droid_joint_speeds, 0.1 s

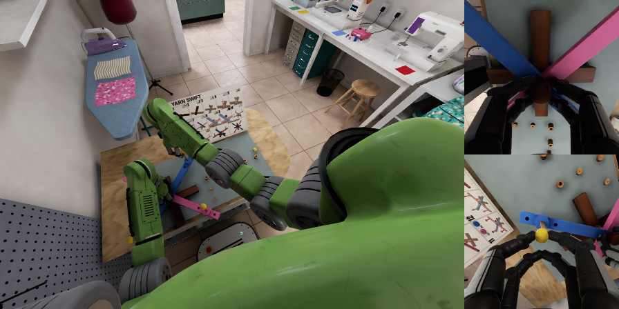R joints -26 21 48 35 131 132 8, 561 37 184, 0 0 -100, -86 51 0, 15, tips 18 -15 146, 18 16 146, -18 5 145, -18 -4 145. L joints -7 -38 73 66 134 128 -38, 409 160 103, 0 0 -100, 100 1 0, 20, tips 19 18 146, 18 -17 146, -18 -18 147, -18 18 147. Torso joints 699. Base. Camera 92 -28 820, 47 -21 -86, -42 -91 0

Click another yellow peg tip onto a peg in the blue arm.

[-0.03, -0.02, 0.02, 0.01, -0.02, 0.02, 0.01, 1.00, 0.000, 0.000, 0.000, 0.000, 0.000, 0.000, 0.000, 0.000, 0.000, 0.000, 0.000, 0.000, 0.00, 0.00, 0.00, 0.00, 0.00, 0.00, 0.00, 0.80, 0.000, 0.000, 0.000, 0.000, -0.009, -0.001, 0.000, 0.000, 0.000, 0.000, 0.000, 0.000, 0.000, 0.000, 0.000, 0.00]
